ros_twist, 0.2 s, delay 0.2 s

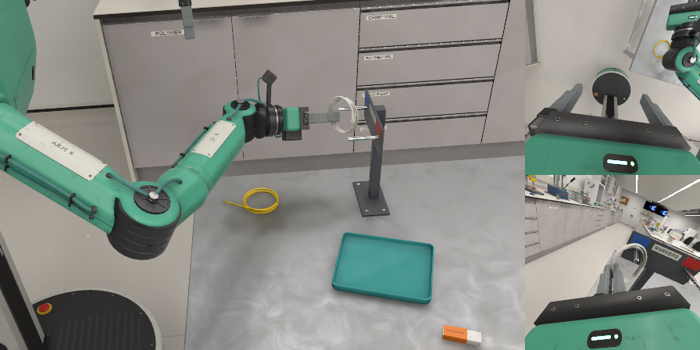R 778 -101 1046, 99 9 -14, 15 -85 50, 4. L 496 74 1225, 0 0 -100, 0 -100 0, 110. Camera 491 -1160 1698, 9 80 -59, 99 -16 -5

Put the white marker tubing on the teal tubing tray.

right_twist: {linear: {x: -0.104, y: -0.081, z: -0.025}, angular: {x: -0.25, y: 0.55, z: 0.14}}
right_gripper: {position: 0.006}
left_twist: {linear: {x: 0.000, y: 0.000, z: 0.000}, angular: {x: 0.00, y: 0.00, z: 0.00}}
left_gripper: {position: 0.110}
